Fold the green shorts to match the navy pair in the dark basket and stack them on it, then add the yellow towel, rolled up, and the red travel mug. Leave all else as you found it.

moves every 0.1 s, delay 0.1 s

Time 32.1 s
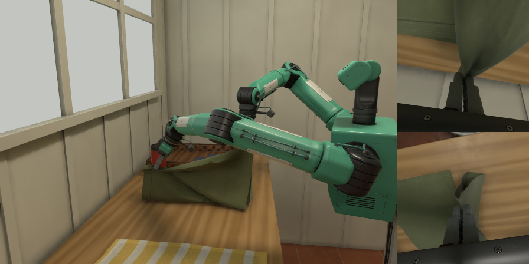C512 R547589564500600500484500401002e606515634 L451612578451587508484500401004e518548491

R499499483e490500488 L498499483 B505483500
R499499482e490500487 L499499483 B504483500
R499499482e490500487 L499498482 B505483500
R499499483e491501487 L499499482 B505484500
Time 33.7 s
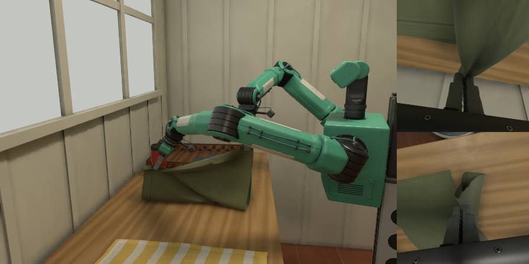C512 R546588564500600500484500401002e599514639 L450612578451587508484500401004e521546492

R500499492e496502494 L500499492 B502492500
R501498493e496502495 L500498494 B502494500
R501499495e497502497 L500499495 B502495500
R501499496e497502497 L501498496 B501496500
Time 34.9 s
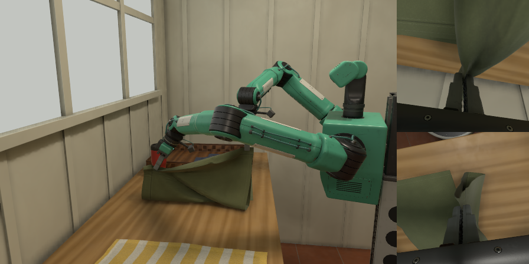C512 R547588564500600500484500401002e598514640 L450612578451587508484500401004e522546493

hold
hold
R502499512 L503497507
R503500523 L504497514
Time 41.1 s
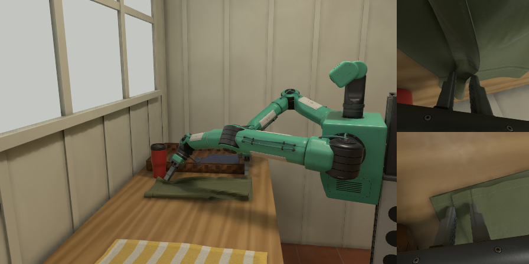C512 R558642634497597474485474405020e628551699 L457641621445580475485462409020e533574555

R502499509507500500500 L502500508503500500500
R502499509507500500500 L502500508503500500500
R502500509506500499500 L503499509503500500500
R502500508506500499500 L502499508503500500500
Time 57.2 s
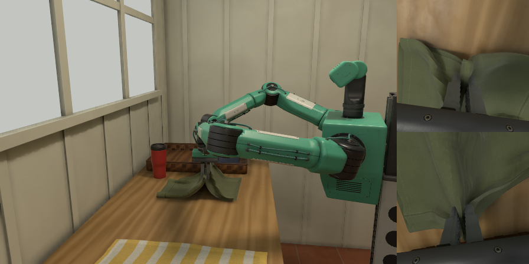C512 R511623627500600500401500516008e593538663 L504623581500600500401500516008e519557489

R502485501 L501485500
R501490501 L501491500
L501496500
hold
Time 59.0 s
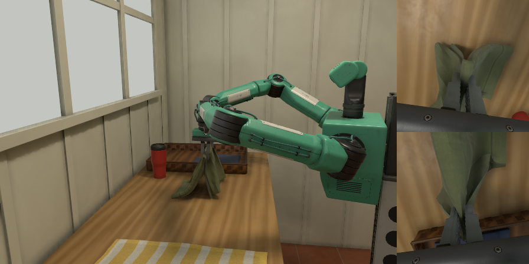C512 R511600627496600501401496516008e599528662 L504600582495600501401495516008e522545489

R501473501501500502500 L500473501500500502500e504489504
R500473501500500502500 L500473501500500502500e504489504
R499473502500500502500 L500473502500500502500
R500473503501501502500 L498473502501500502500
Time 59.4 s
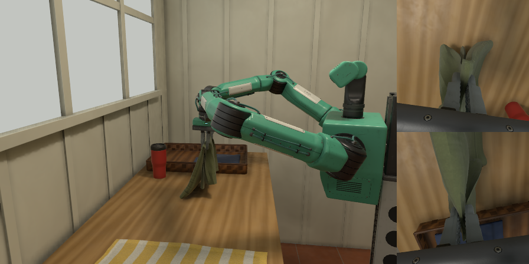C512 R511590627494600501401493516008e601525661 L503590582493600501402493516008e524542490

R500473503501502503500 L497473503501501503500
R499470505501503503500 L495472506501503503500
R499470509501504503500e505490495 L492470511500505503500
R497470513501505503500e504491495 L489471515501505504500
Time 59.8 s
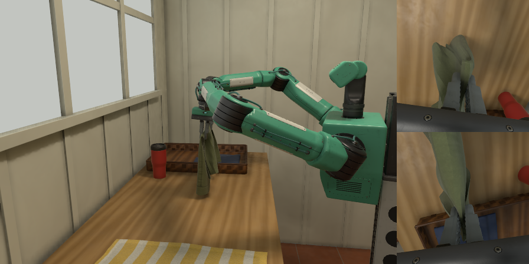C512 R510577629490599503402489519008e604519659 L501577584490599502402489519008e526536493

R496472517501505504500e503494496 L487472518501505504500
R495476519501505504500 L486476520501505504500
R494480520501505504500 L487481522501505504500e503493526
R494487520501505503500 L487487523501505504500e503495525
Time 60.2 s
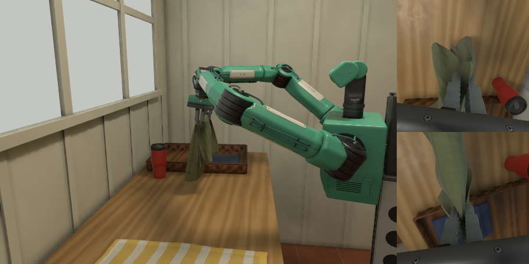C512 R507566636485599505405484526008e606517659 L495567592485599505405484526008e527532503

R495493520502505504500 L488493522501504504500e502499523
R494497520502504504500 L488497522501504504500e501502523
R494497521501503504500 L489497522501503504500e502502523
R494497522501503504500 L490497523502503504500
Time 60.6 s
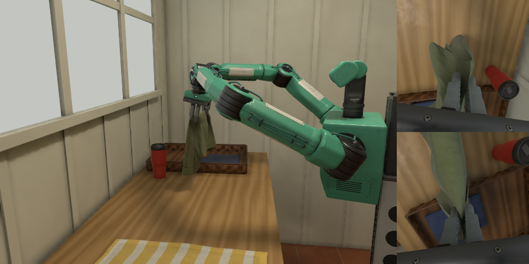C512 R504564645481598508407479531008e607517660 L490565602481598507407479532008e528532512

R494497523501503504500 L490497524502503505500
R494498523501503504500 L489497524501503505500
R494498523501503504500 L490497525501503504500
R495498523501503504500 L490497525501503504500
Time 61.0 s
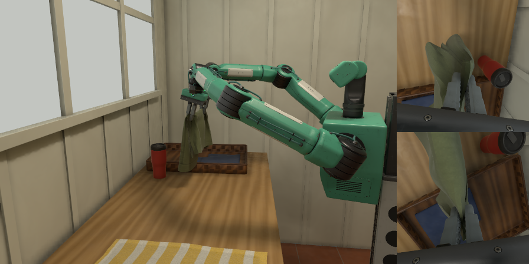C512 R502563654476597510410474534008e607518663 L486564611476597510410474534008e530532520

R495498523501503504500 L491497525501503504500
R495498523501503504500 L491498524501503504500
R495498522501503504500 L491498524501503504500
R495498522501503503500 L491498524502503504500
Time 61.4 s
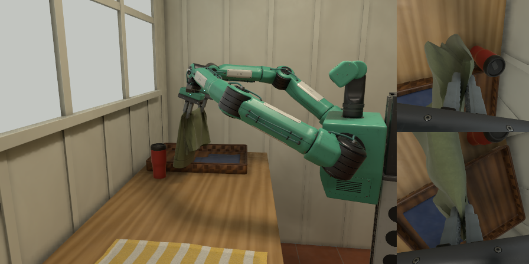C512 R499563665471595513413468538008e608521666 L481564623472595512413469538008e533535535

R495499521501502503500 L492497522501502504500
R497499512501501502500 L495498513
R500498504
hold
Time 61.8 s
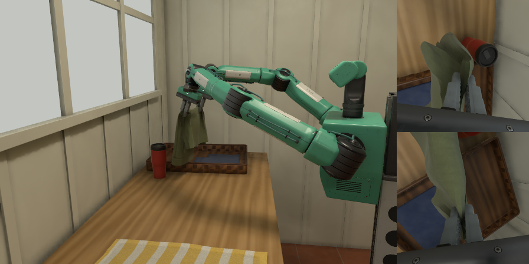C512 R497564673469594514415466540008e608522667 L478564631469594513415466540008e536536543

hold
hold
hold
R501499498
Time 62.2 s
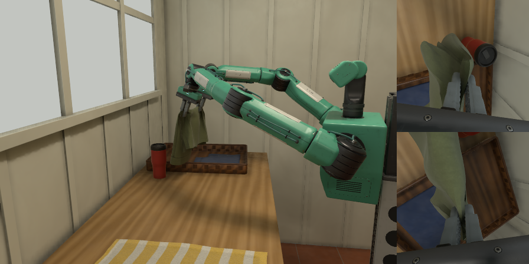C512 R497563673469594515415465540008e608522667 L478563631469594514415466540008e536536543

L502498498
hold
L501498498501501500500
L501499498
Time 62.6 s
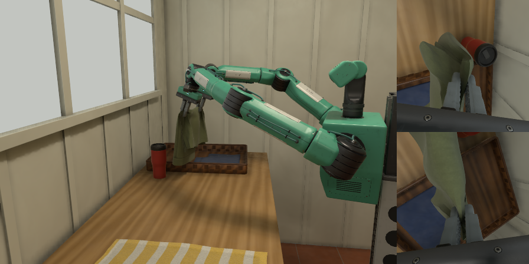C512 R497563672469594515415465540008e608522667 L478563631469594514415466540008e536536542

hold
hold
hold
hold
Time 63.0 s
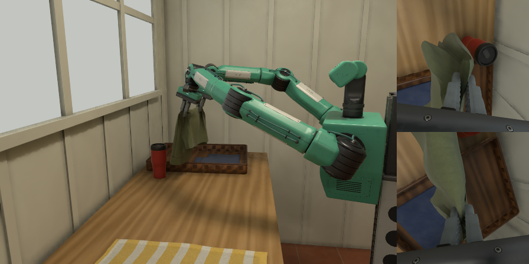C512 R497563672469594515415465540008e608522667 L478563631469594515415466540008e536536542

hold
hold
hold
hold
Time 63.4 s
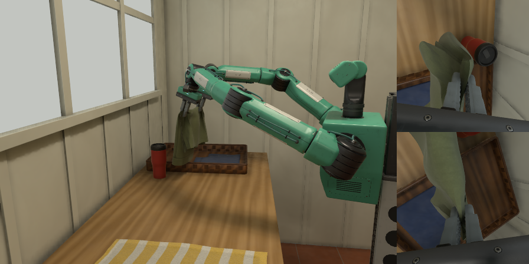C512 R497563672469594515415465540008e608522667 L478563631469594515415466540008e536536542

hold
hold
hold
hold
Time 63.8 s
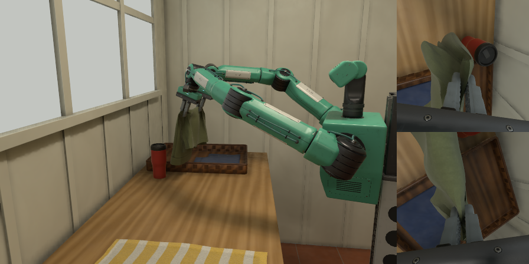C512 R497563672469594515415465540008e608522667 L478563631469594515415466540008e536536542

hold
hold
hold
hold
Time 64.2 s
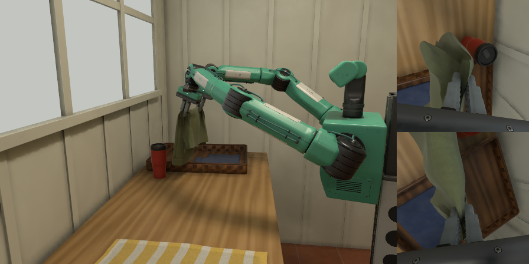C512 R497563672469594515415465540008e608522667 L478563631469594515415466540008e536536542

hold
hold
hold
hold
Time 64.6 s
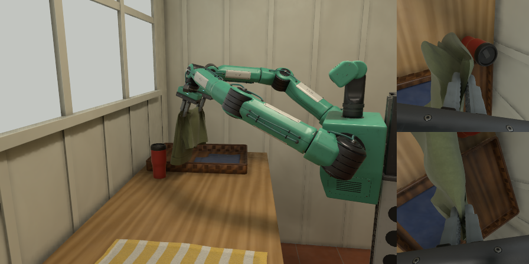C512 R497563672469594515415465540008e608522667 L478563631469594515415466540008e536536542

hold
hold
hold
hold
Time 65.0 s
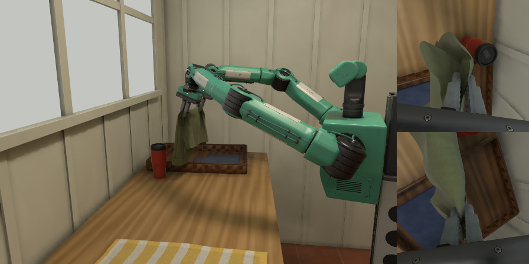C512 R497563672469594515415465540008e608522667 L478563631469594515415466540008e536536542

hold
hold
hold
hold
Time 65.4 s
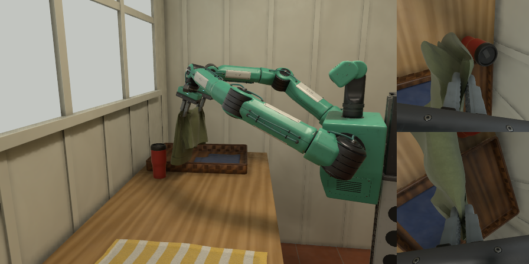C512 R497563672469594515415465540008e608522667 L478563631469594515415466540008e536536542

hold
hold
hold
hold
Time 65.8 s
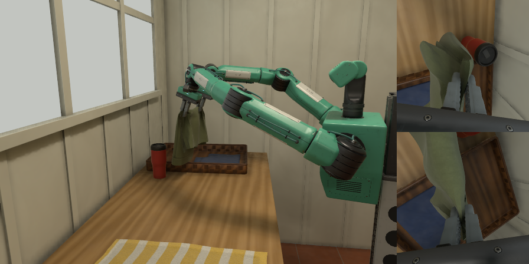C512 R497563672469594515415465540008e608522667 L478563631469594515415466540008e536536542

hold
hold
B500499500
B501494502
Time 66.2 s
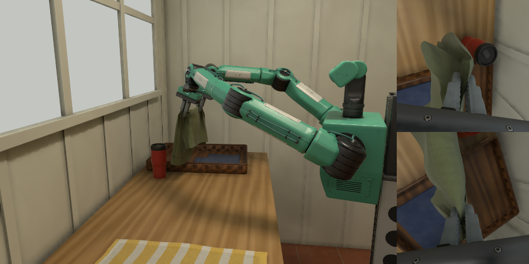C512 R497563672469594515415465540008e608522667 L478563631469594515415466540008e536536542

B502485505
B504475509
B506467512
B507459514
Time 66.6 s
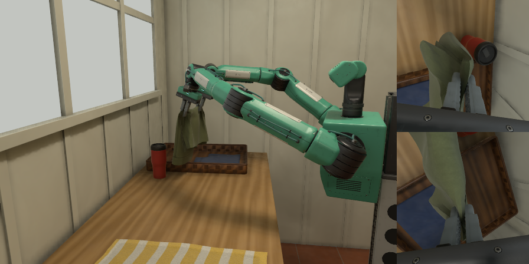C512 R497563676469594514414465538008e607522675 L478563634469594514414466539008e539536548

B508452516
B509446519
B511440521
B511436522
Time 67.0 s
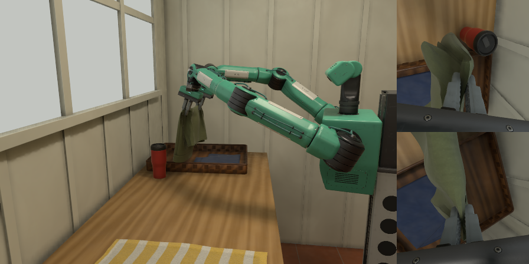C512 R496563688468594513412465534008e606522694 L480563646468594512413466534008e545536564

B512433523
B512431524
R502498499 B513430524
B513430524
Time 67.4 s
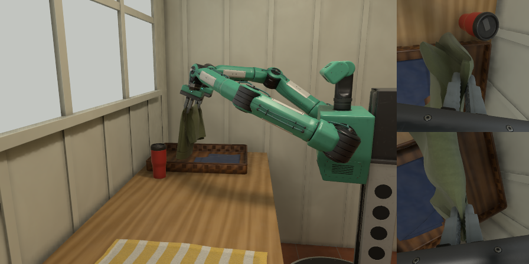C512 R494563705467594510410466528008e604522719 L481563662467594510410466528008e551536584

B513430524
B512433523
B511437522
B510443520
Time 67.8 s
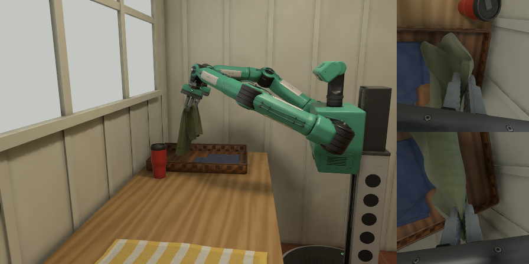C512 R491563723466594508409466522008e599522743 L481564678467594508409466522008e556536605

B509448518
B507454516
B506462513
B505471510
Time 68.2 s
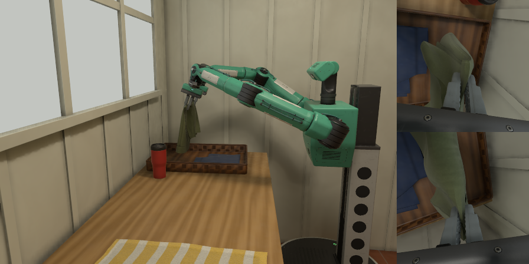C512 R488563733466594506408466517008e596522756 L480563688466594506408466518008e558536616

B504479507
B502488504
hold
hold
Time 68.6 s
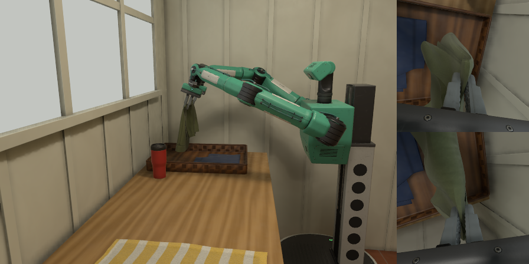C512 R486563739466594505407466515008e594522764 L479564694466594505407466516008e559536623

hold
hold
hold
hold
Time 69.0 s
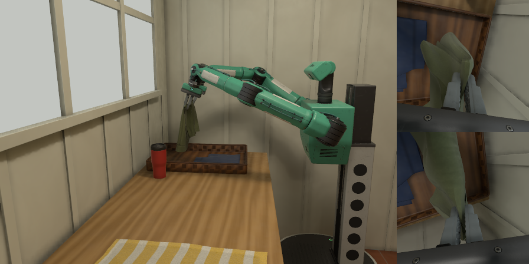C512 R486563738466594506407465515008e594522764 L479563693466594506407466516008e560536623

R502498498
R502498498
L502498498
hold
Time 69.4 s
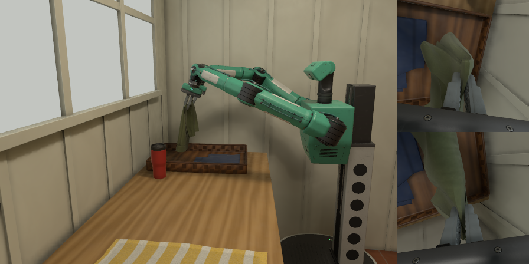C512 R487563738466594505407465515008e594522764 L479563693466594505407466516008e560536623

hold
hold
hold
hold
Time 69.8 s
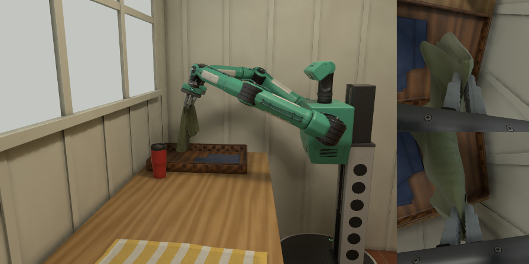C512 R486563738466594505407465515008e594522764 L479563693466594505407466516008e560536623

hold
hold
hold
hold
